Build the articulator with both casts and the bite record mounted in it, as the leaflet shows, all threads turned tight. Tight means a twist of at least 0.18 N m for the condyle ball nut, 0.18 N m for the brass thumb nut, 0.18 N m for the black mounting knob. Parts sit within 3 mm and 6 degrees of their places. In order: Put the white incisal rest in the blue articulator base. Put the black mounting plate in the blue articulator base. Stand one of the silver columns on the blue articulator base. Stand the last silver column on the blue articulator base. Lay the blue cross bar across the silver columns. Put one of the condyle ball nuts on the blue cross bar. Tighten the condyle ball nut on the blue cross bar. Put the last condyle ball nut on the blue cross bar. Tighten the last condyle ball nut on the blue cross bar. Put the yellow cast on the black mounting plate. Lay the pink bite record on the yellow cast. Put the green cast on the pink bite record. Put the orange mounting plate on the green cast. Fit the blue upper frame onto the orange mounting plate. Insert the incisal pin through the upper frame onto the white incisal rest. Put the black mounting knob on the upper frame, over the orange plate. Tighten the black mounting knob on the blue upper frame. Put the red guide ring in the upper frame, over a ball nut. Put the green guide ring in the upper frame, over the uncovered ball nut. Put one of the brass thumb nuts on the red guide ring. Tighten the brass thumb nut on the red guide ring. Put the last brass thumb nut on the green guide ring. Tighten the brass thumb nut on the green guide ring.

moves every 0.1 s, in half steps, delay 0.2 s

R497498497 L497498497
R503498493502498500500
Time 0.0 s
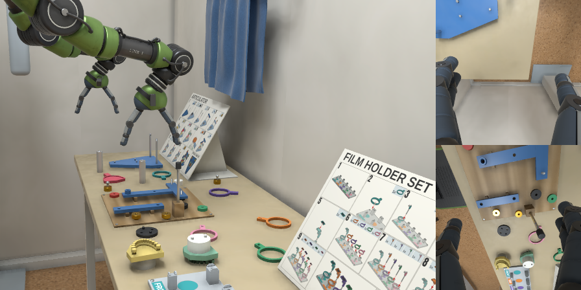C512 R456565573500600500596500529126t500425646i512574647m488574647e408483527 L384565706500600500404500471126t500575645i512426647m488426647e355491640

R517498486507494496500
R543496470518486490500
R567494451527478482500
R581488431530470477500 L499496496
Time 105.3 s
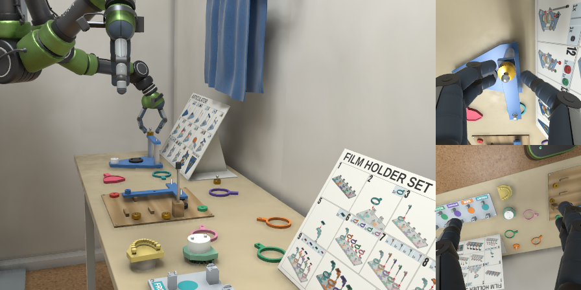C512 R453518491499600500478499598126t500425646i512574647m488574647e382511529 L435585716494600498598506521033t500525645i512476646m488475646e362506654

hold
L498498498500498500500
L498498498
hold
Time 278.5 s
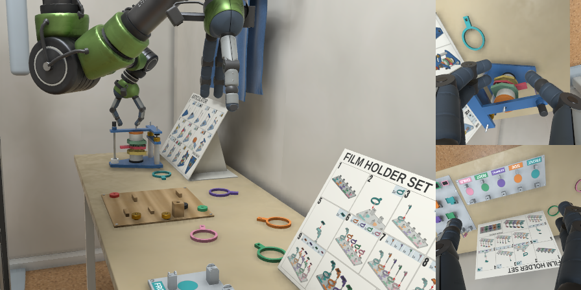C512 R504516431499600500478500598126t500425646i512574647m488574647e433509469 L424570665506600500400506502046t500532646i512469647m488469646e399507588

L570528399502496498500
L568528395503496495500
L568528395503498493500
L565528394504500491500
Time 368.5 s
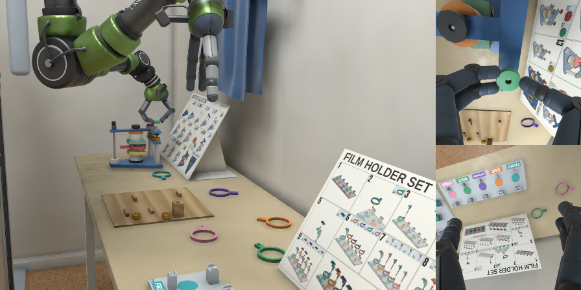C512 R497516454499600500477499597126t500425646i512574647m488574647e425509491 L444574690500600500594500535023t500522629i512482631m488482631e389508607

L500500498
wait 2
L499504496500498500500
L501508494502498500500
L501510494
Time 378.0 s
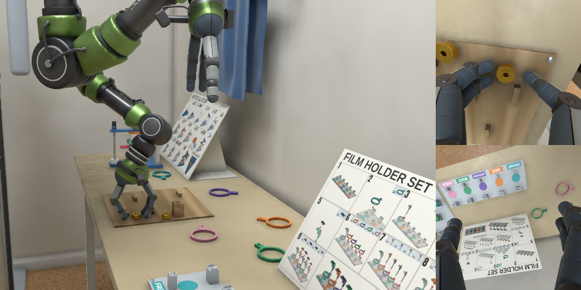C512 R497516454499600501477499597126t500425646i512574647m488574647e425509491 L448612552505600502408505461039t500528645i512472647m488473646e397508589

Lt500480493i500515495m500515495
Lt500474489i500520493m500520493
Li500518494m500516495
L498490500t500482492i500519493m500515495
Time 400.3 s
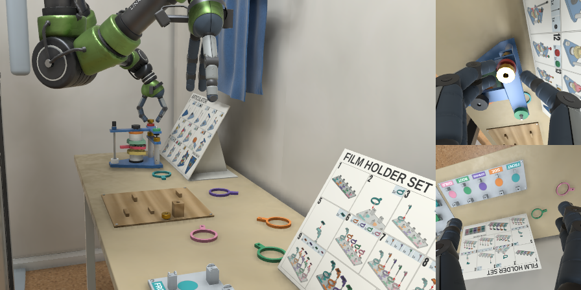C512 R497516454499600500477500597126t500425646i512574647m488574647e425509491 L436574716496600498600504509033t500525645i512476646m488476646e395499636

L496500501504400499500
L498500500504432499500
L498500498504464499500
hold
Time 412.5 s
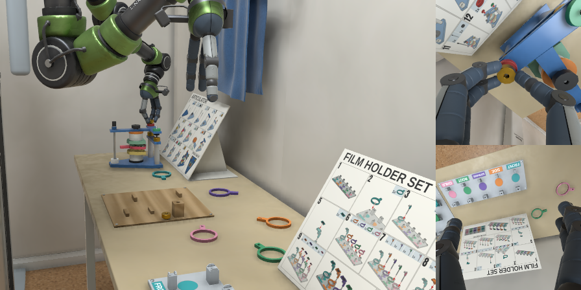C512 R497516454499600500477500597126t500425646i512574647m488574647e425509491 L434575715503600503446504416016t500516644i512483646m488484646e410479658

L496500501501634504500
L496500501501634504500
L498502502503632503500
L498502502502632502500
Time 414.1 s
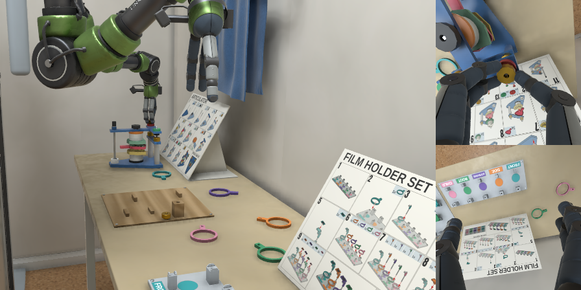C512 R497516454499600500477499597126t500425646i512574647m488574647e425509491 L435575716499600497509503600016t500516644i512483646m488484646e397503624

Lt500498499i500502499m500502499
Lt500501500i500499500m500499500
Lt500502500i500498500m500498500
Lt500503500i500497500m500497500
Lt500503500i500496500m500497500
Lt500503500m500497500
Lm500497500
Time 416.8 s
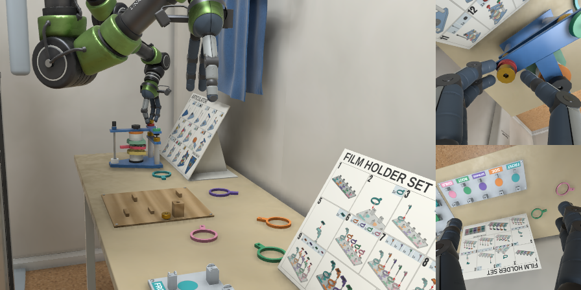C512 R497516454499600500477500597126t500425646i512574647m488574647e425509491 L435574715499600503478503403033t500525645i512475647m488475647e410479658

L504498499499372496500
L506498501502370498500
L504498501502370498500
L504498501502370498500
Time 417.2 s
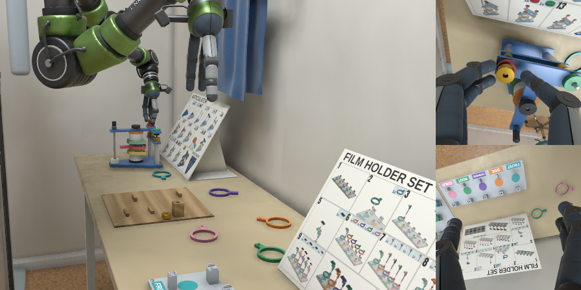C512 R497516454499600500478500597126t500425646i512574647m488574647e425509491 L435574715497600502554503416033t500525645i512475647m488475647e403487653

L500498502502370498500
L500498502503370497500
L498498502503370497500
L498498502504370499500
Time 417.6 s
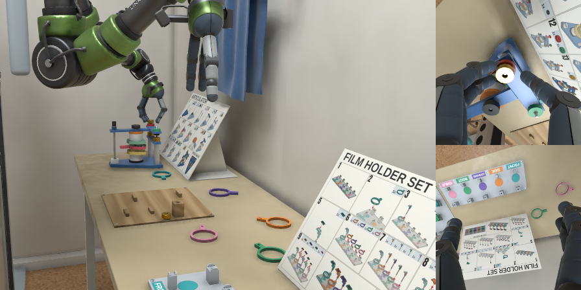C512 R497516454499600500477500597126t500425646i512574647m488574647e425509491 L436574715496600499598504481033t500525645i512475647m488475647e397496641

L497498503504376499500
L498498502504392499500
L498500500504418499500
L498500500504452499500
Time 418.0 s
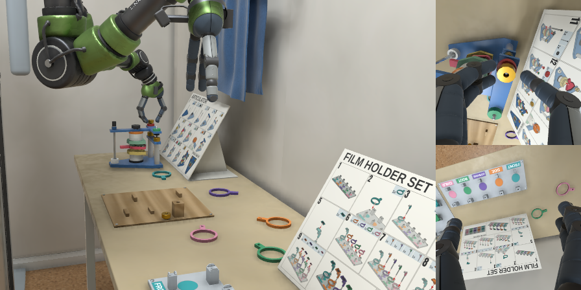C512 R497516454499600500477500597126t500425646i512574647m488574647e425509491 L435574716497600497583504556033t500525645i512475647m488475647e394502628

hold
L498498500502494500500
hold
hold
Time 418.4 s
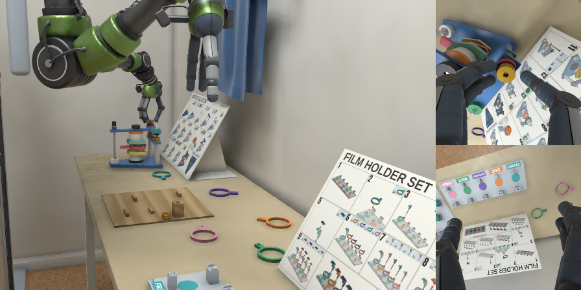C512 R497516454499600500477499597126t500425646i512574647m488574647e425509491 L435574716499600498564503577033t500525645i512475647m488475647e394503624

Lt500495500i500506500m500506500
hold
Lt500495500i500506500m500506500
Lt500495500i500506500m500506500
Lt500495500i500501499m500506499
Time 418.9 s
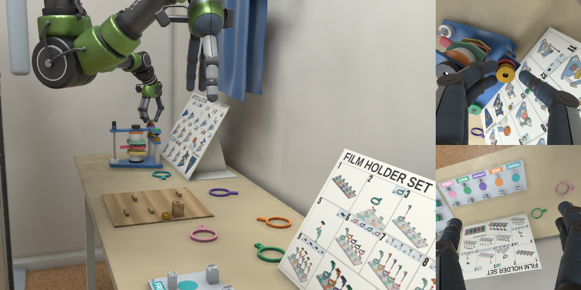C512 R497516454499600500477499597126t500425646i512574647m488574647e425509491 L435574716499600498563502577026t500522646i512479647m488479647e394504624

Lt500495500m500501499
Lt500498499i500504499m500503499
Lt500489495i500513496m500511496
Lt500480490i500521493m500520493
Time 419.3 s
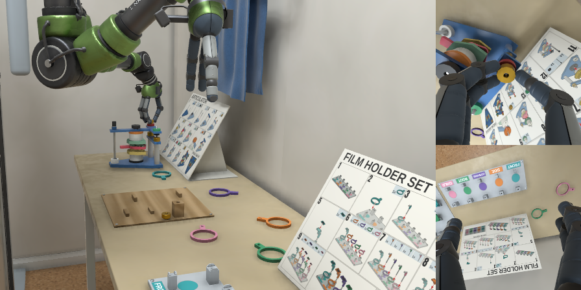C512 R497516454499600500477499597126t500425646i512574647m488574647e425509491 L435574716499600498563502577019t500517646i512480647m488481647e394504624

Lt500476487i500524490m500523490
L500498498500512500500
L502500498500550500500t500477488i500522491m500521491
L502502498500588500500
L501502496500612500500
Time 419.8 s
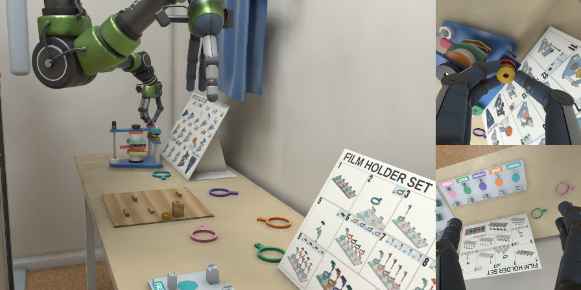C512 R497516454499600500477499597126t500425646i512574647m488574647e425509491 L435575716498600498567503574015t500515644i512482647m488484646e394503624

L501502496500620498500
L501502496500622498500
L501502494500622498500
L499502494498622498500
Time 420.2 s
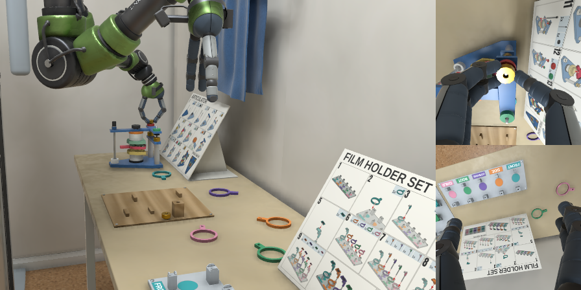C512 R497516454499600500477499597126t500425646i512574647m488574647e425509491 L435575716496600500599504517015t500515644i512482647m488484646e395501631

L499500494498622498500
L499500494498622498500
L497500495498622500500
L497500497498622500500
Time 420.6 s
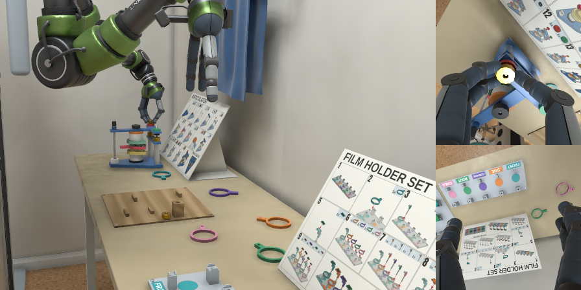C512 R497516454499600500477499597126t500425646i512574647m488574647e425509491 L435575715497600503583504445015t500515644i512482647m488484646e398494643

L497500497496618501500
L497500497496604501500
L497500497498588500500
L497500497498578502500
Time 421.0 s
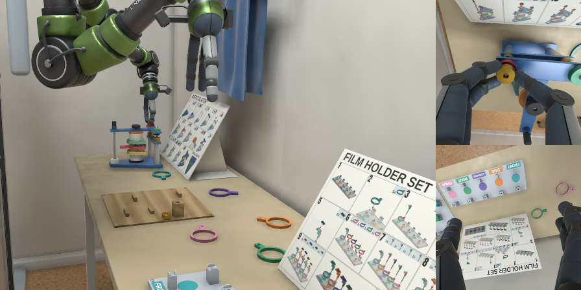C512 R497516454499600500477499597126t500425646i512574647m488574647e425509491 L435575715500600503524503403015t500515644i512482647m488484646e404485654

L497500497500576502500
L498500498500576502500
L498500498500576502500
L498500498500576502500
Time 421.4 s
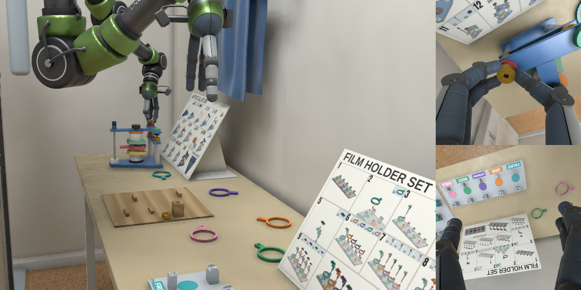C512 R497516454499600500477500597126t500425646i512574647m488574647e425509491 L434575715501600503476503403015t500515644i512482647m488484646e409478660

L498500498500576502500
L498500498500576502500
L498500498500576502500
L498500498500576502500
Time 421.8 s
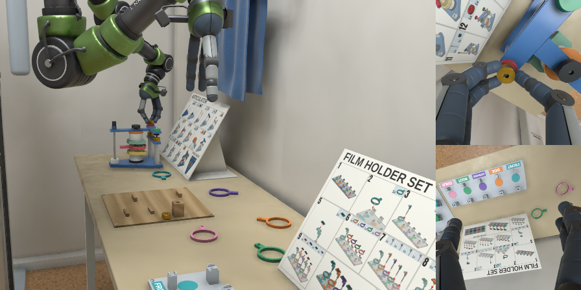C512 R497516454499600500477500597126t500425646i512574647m488574647e425509491 L434575715502600502435503424015t500516644i512483647m488485646e412478658

L500500498500568502500
L500500498500546502500
hold
hold
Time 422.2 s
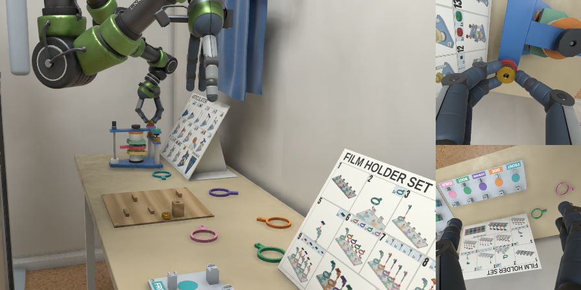C512 R497516454499600500477500597126t500425646i512574647m488574647e425509491 L434575716503600500409503458015t500516644i512483647m488485646e412483653

hold
Lt500479491i500520492m500517493
Lt500490496i500510497m500508497
Lt500501500i500499500m500499500
Lt500501500i500498500m500498500
Lt500502500i500497500m500497500
Lt500503500i500497500m500496500
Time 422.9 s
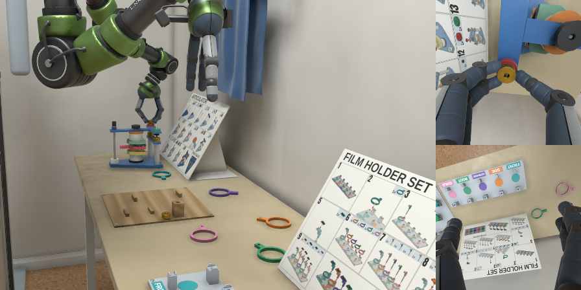C512 R497516454499600500477500597126t500425646i512574647m488574647e425509491 L434575716503600500407502463017t500517645i512482647m488485646e412484651

Lt500506500i500495500m500492500
Lt500507500m500492500
Lt500504501m500495500
hold
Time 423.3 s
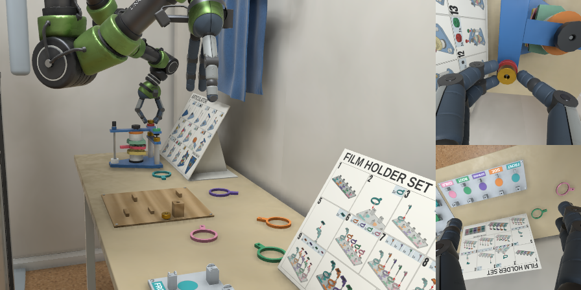C512 R497516454499600500478500597126t500425646i512574647m488574647e425509491 L434575715502600500407502464025t500521645i512478647m488480646e412485651

hold
Lm500501500
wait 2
L498478498t500503500i500497500m500497500
L499458496503500497500
L503446483513492493500
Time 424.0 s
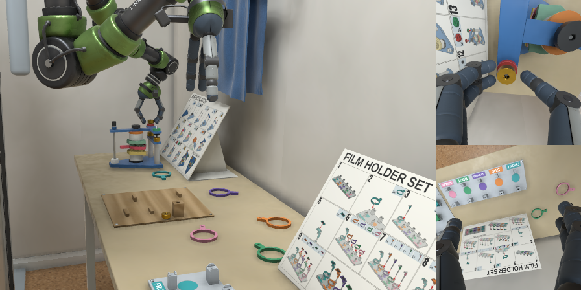C512 R497516454499600500477500597126t500425646i512574647m488574647e425509491 L434575715502600501407502464033t500525646i512475647m488476646e412485651

L507446464524484489500
L514462432533470481500
L522480403537456472500
L528494383532448467500
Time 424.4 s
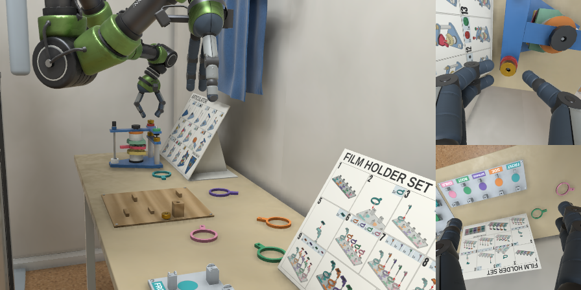C512 R497516454499600500477500597126t500425646i512574647m488574647e425509491 L435567714505600508409508460038t500528646i512472647m488473646e408493641

L532498374523444462500
L534498374508446463500
L534500374497448466500
L535500376487450470500
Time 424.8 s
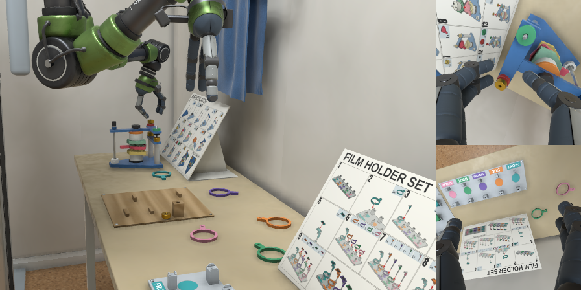C512 R497516454499600500478499597126t500425646i512574647m488574647e425509491 L440565696517594531427533440039t500528646i512472647m488473646e397505616

L537502376480452474500
L537500376475454479500
L537500376470456484500
L537500376467456491500
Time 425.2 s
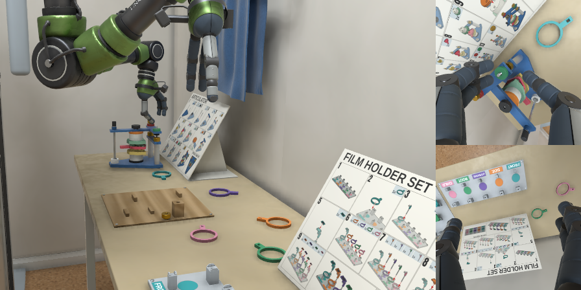C512 R497516454499600500477499597126t500425646i512574647m488574647e425509491 L447565674524591534456541420039t500528646i512472647m488473646e388509601

L537500377465458497500
L537502377464458506500
L539506379464458512500
L539516379467458517500
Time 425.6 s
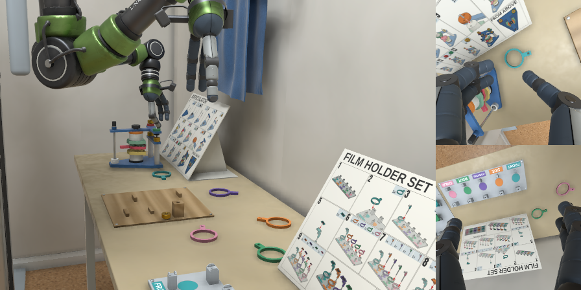C512 R497516454499600500477499597126t500425646i512574647m488574647e425509491 L453565651522595523483527405039t500528646i512472647m488473646e383509594

L537526379472458520500
L538536381480460521500
L536544382486460519500
L534548384491460514500
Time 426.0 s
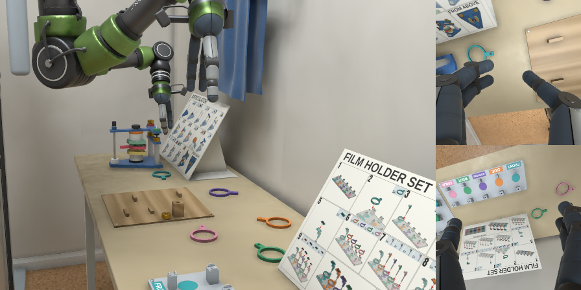C512 R497516454499600500477499597126t500425646i512574647m488574647e425509491 L460567630509599509507508401039t500528646i512472647m488473646e383509595

L534552384495460505500
L533554387498458500500
L533556387500458498500
L531556387500456498500
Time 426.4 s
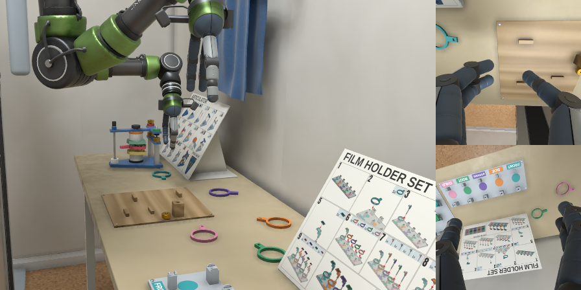C512 R497516454499600500477499597126t500425646i512574647m488574647e425509491 L467576609497600504530504405039t500528646i512472647m488473646e383509595

L531556387500456498500
L531554389500456498500
L532552393502456498500
L527544406502462498500
